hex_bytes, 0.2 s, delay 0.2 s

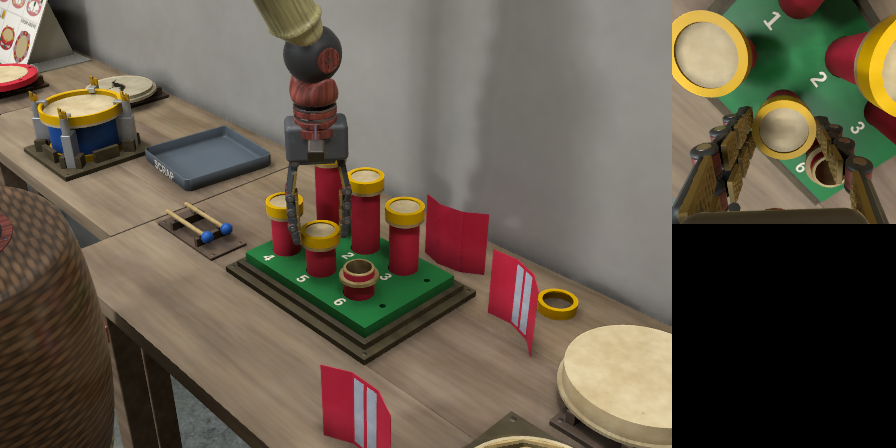R -40 610 1064, 0 100 0, 100 0 7, 60. Base. Camera 732, -1 50 87, 100 2 0

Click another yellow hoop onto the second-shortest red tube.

8008008008008008006F6800800800
